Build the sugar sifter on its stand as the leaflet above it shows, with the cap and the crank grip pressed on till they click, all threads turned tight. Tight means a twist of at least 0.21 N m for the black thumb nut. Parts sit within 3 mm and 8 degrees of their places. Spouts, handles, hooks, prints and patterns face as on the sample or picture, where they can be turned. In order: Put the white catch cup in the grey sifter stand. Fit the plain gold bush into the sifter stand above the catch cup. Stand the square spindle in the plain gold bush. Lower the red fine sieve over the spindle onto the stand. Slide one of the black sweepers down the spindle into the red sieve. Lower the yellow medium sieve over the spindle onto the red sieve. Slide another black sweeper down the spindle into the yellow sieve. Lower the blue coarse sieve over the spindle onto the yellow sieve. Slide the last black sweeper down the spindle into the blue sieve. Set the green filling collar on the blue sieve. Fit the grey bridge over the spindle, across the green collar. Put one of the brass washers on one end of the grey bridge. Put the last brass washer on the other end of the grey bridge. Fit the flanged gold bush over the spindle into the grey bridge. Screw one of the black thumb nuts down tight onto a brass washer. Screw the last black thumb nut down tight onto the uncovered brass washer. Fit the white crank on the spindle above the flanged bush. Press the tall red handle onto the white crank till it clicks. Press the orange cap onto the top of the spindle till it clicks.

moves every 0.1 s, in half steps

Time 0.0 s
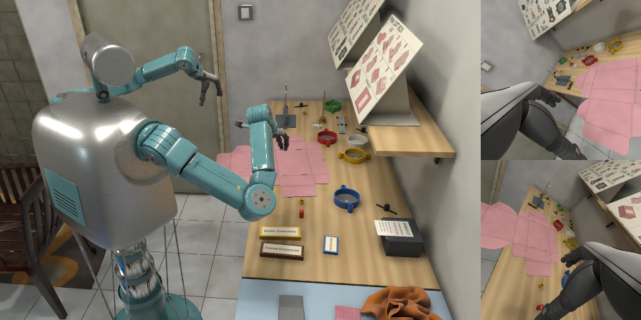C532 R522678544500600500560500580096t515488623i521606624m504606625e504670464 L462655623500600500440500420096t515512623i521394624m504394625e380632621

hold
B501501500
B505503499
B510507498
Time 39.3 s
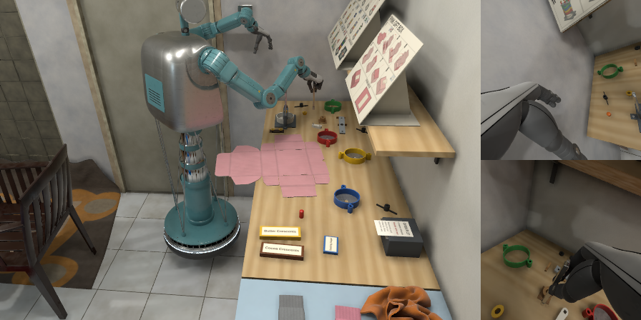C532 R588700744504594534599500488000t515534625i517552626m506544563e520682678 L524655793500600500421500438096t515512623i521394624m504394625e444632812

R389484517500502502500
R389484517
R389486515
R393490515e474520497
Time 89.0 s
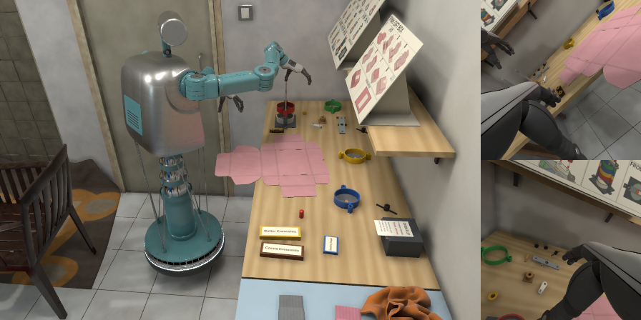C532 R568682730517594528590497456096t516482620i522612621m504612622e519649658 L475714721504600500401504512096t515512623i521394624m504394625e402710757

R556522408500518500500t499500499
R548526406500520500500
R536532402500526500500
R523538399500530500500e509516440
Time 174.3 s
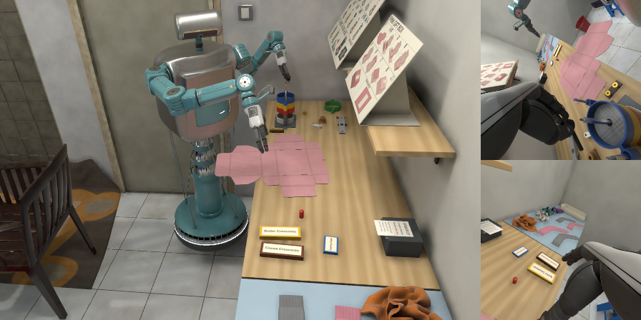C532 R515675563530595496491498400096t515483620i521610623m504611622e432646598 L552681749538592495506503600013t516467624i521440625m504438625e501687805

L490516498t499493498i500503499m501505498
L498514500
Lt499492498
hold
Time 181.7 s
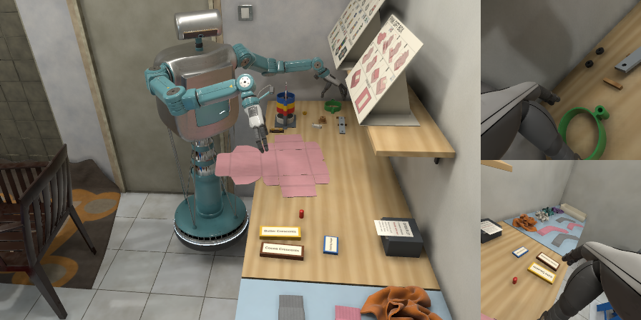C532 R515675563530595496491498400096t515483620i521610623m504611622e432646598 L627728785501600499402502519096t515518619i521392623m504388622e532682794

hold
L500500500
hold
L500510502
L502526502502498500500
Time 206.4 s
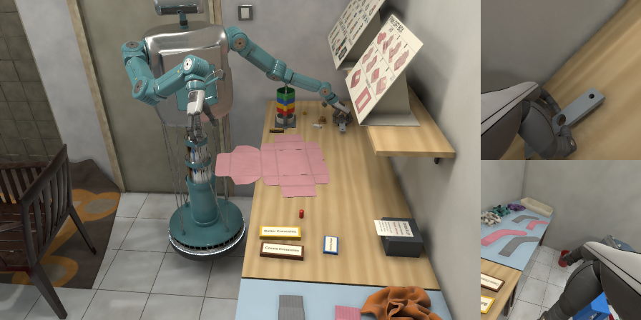C532 R465646532528595488465498406096t515483620i521610623m504611622e404635595 L627742723500600499402500518015t518475607i518434608m506456564e537668740

R471500567e443516485 L468424449498516502500e478488553
R475502555e454506490 L459424432496520502500t500491496m500499499
R484502533 L453428422496522504500
R495502516 L452430418496524504500
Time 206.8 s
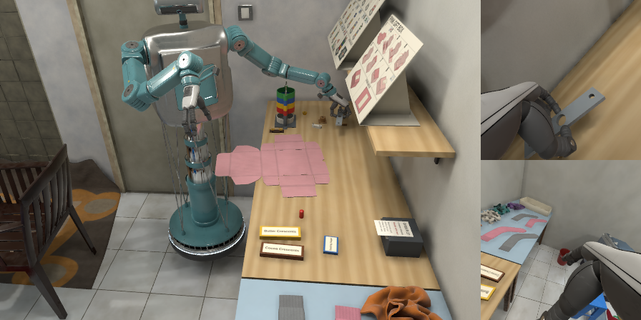C532 R460646544528595487465498406096t515483620i521610623m504611622e395638593 L619726710499600497405500531015t518474607i518434608m506455562e533666750

R500500504 L450432418496524504500
L444434419496526504500
L435444423496528504500
L423456428496528504500
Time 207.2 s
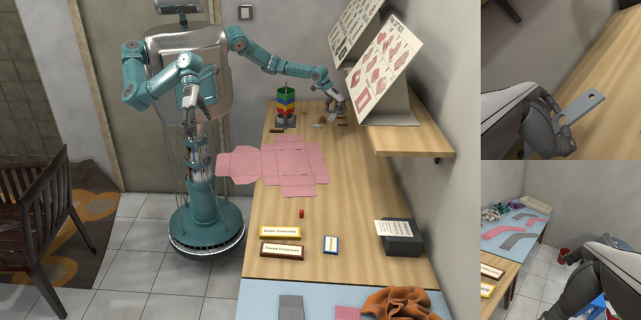C532 R460647544528595488465498406096t515483620i521610623m504611622e395638593 L608713693496600495412499548015t518474607i518434608m506455562e532664753

L415462432494526504500
L411462434496524504500
L413460432496520502500
L413458430496518502500
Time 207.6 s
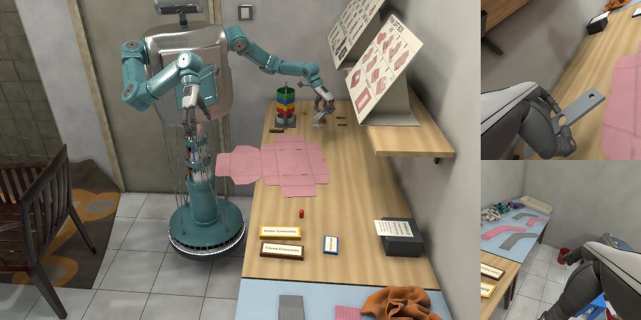C532 R460646544528595488465498406096t515483620i521610623m504611622e395638593 L590705679494600494421499562015t518474607i518434608m506455562e530665754

L415456428498516502500
L417454428498514502500e523496483
L417454430498514502500
L415454432498514504500
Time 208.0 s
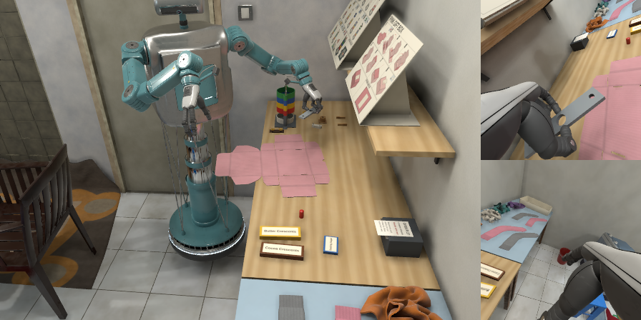C532 R460647544528595488465498406096t515483620i521610623m504611622e395638593 L572696664493599493428500570015t518474607i518434608m506455562e534665751

L417454432498514504500
L421456434496514502500
L433462443498512502500
L452472460498510502500
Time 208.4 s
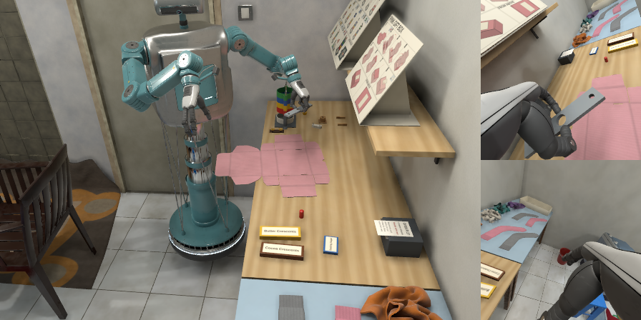C532 R460646544528595488465498406096t515483620i521610623m504611622e395638593 L556687650491599492435500576015t518474607i518434608m506455562e541663742

L471484477
hold
hold
hold
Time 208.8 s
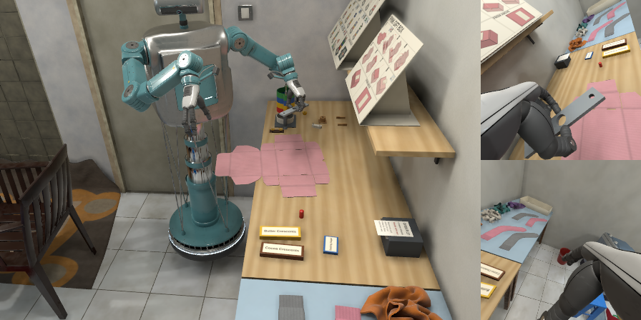C532 R460646544528595488465498406096t515483620i521610623m504611622e395638593 L552685647490599492437500578015t518474607i518434608m506455562e543663739

B500500503
B500500511
L500498500 B500500522
R500500500 B500500533
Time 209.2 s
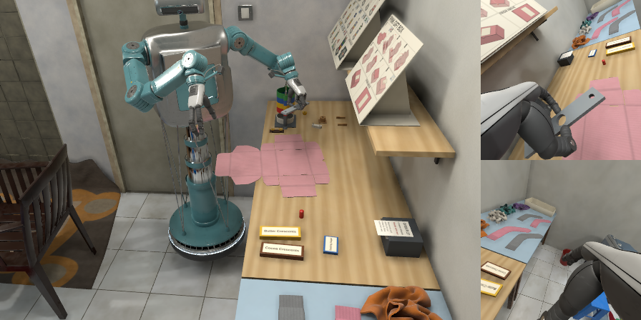C532 R467647546528595489470498405096t515483620i521610623m504611622e398638592 L554685653491599491434500575015t518474607i518434608m506455562e541663743

B501500543
B501500553
B500500561
B500500567
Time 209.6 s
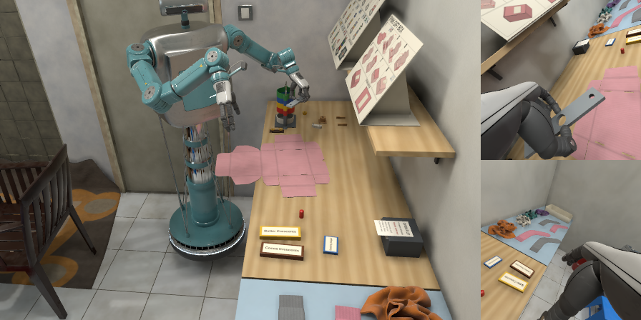C532 R492647554530595494486498401096t515483620i521610623m504611622e415638589 L560685675492599490422500562015t518474607i518434608m506455562e533663759

B501500572
B501501576
B501501577
B500500576
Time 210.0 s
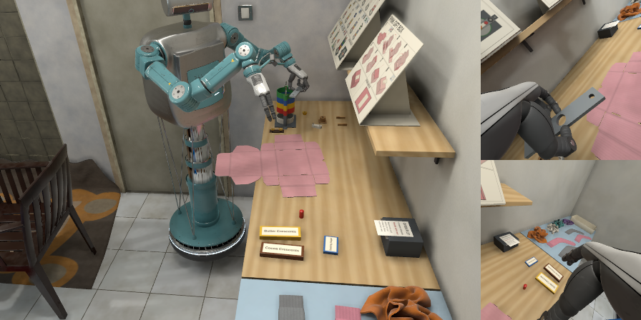C532 R524647572530595501509498400096t515483620i521610623m504611622e441638588 L562685706495599488410500543015t518474607i518434608m506455562e516663781

B500500574
B500500570
B501500564
B501500557
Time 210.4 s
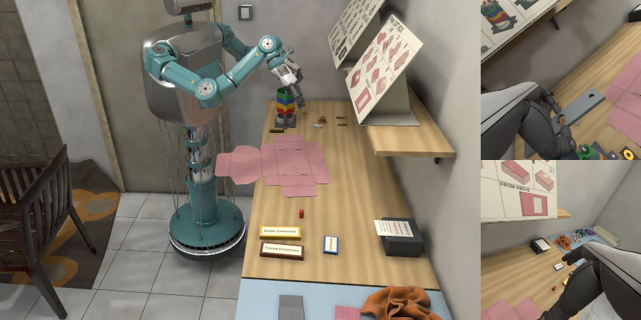C532 R548647595529595507530498405096t515483620i521610623m504611622e464638593 L558685733497599487403500523015t518474607i518434608m506455562e496663798

Lt499491496 B501500549
B500500539
B500500528
B500501517
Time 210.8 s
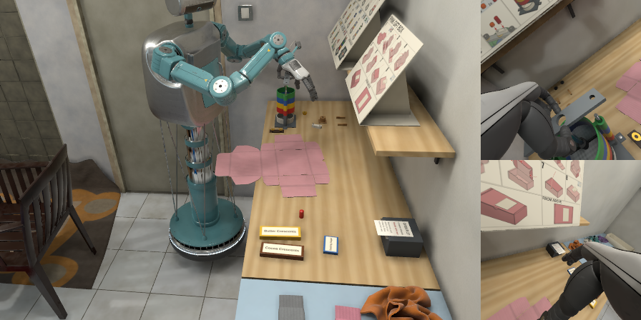C532 R558646608528595511540498408096t515483620i521610623m504611622e477638598 L553685747499599487401500512015t517474607i518434608m506455562e483663806

hold
hold
hold
hold
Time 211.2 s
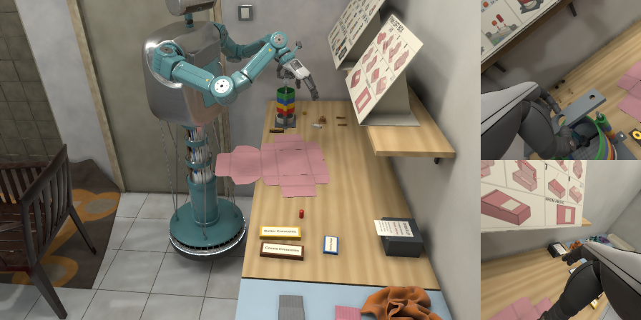C532 R559647609528595511541498409096t515483620i521610623m504611622e478638599 L553685747499599487401500512015t517474607i518434608m506455562e482663806

hold
L500504502
L500522506
L499538512
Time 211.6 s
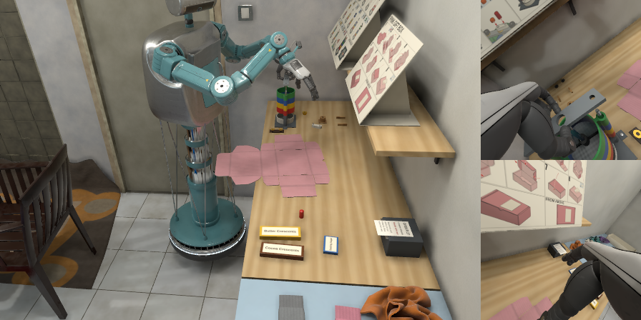C532 R559647609528595511541498409096t515483620i521610623m504611622e478638599 L553688748499599487401500512015t517474607i518434608m506455562e481664806

L500530510
hold
hold
hold
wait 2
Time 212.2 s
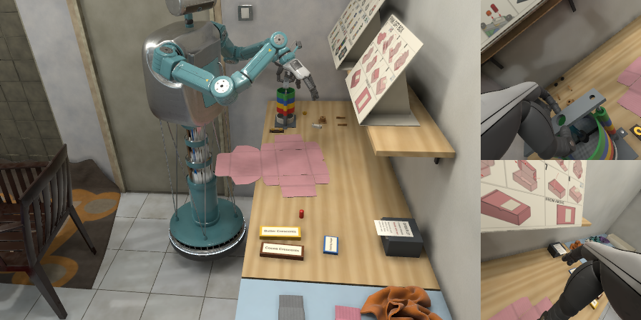C532 R559647609528595511541498409096t515483620i521610623m504611622e478638599 L553690749499599487401500512015t517474607i518434608m506455562e478665806

L500502500498498502500
L498506498498496504500
L498508498
L500510500
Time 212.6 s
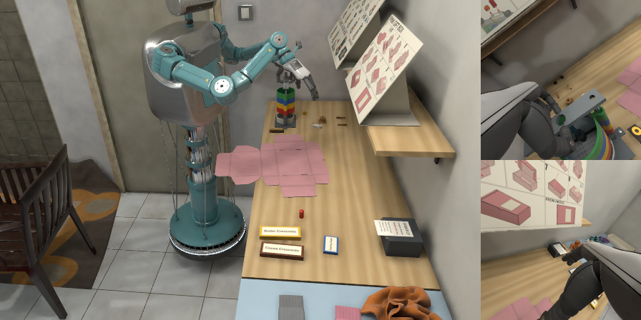C532 R559647609528595511541498409096t515483620i521610623m504611622e478638599 L553692749497599486400499510015t517474607i518434608m506455562e479665806

L500510500
L500512500
L500512500
L500510500
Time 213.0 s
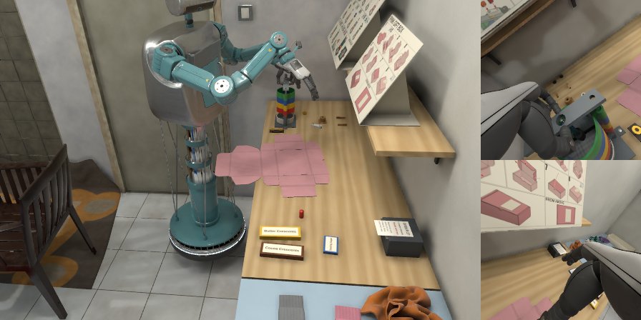C532 R559647609528595511541498409096t515483620i521610623m504611622e478638599 L553694749497599486401499510015t517474607i518434608m506455562e478666805

L500510500
L500510500
L500510500
L500510500
